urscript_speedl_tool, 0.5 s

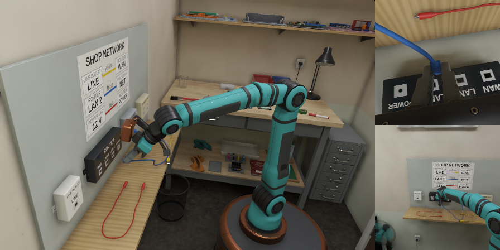R -187 576 844, -65 76 -2, 1 -2 -100, 13. Camera 713, 3 44 90, 100 -7 0

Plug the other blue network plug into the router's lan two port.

speedl(in_tool([-0.029, -0.014, 0.012, 0.11, 0.00, 0.10]), a=5)
rq_move(255)
